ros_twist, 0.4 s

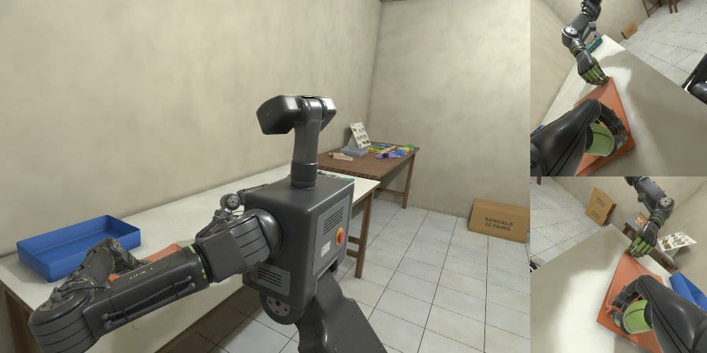R 404 -74 827, 1 8 -100, 5 100 8, 1, tips 16 41 123, 21 58 125, 4 56 125, -13 52 122, -28 54 109. L 395 177 830, 1 -9 -100, -3 100 -9, 0, tips 17 -43 123, 21 -57 125, 4 -57 125, -13 -51 122, -28 -53 110. Base. Camera -318 694 1438, 53 -81 -27, -83 -56 5

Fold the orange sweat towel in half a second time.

right_twist: {linear: {x: -0.001, y: -0.010, z: 0.000}, angular: {x: -0.03, y: 0.00, z: 0.00}}
right_gripper: {position: 0.014}
right_thumb: {thumb_x: -0.004, thumb_y: -0.050, thumb_z: 0.011}
right_index: {index_x: 0.001, index_y: 0.028, index_z: 0.006}
right_middle: {middle_x: -0.001, middle_y: 0.025, middle_z: 0.006}
right_ring: {ring_x: 0.000, ring_y: 0.022, ring_z: -0.003}
right_little: {little_x: 0.000, little_y: 0.024, little_z: 0.000}
left_twist: {linear: {x: -0.001, y: 0.013, z: 0.000}, angular: {x: 0.04, y: 0.00, z: 0.00}}
left_gripper: {position: 0.014}
left_thumb: {thumb_x: -0.005, thumb_y: 0.052, thumb_z: 0.011}
left_index: {index_x: 0.002, index_y: -0.033, index_z: 0.007}
left_middle: {middle_x: -0.001, middle_y: -0.023, middle_z: 0.004}
left_ring: {ring_x: 0.000, ring_y: -0.027, ring_z: 0.000}
left_little: {little_x: 0.000, little_y: -0.022, little_z: -0.001}
cmd_vel: {linear: {x: 0.000, y: 0.000}, angular: {z: 0.000}}
